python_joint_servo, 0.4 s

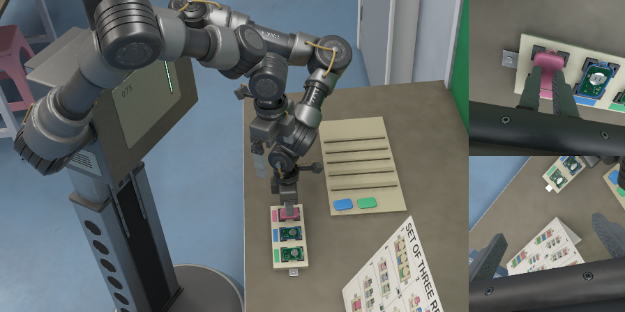R joints 143 -8 -131 102 -32 43 -157, 459 9 420, 0 0 -100, 0 100 0, 110. L joints 71 26 -110 112 -70 -26 26, 383 177 41, 0 0 -100, 52 -86 0, 16. Torso joints 842. Camera 986 -834 1349, -44 59 -68, 85 52 -11
right.servo_j([2.492, -0.138, -2.284, 1.773, -0.552, 0.744, -2.745])
right.gripper.move(0.110)
left.servo_j([1.248, 0.448, -1.916, 1.957, -1.219, -0.451, 0.454])
left.gripper.move(0.016)
torso.move(0.842)

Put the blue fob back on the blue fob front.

right.servo_j([2.489, -0.140, -2.285, 1.770, -0.552, 0.743, -2.745])
left.servo_j([1.278, 0.510, -1.897, 1.910, -1.201, -0.396, 0.366])
left.gripper.move(0.046)
torso.move(0.843)
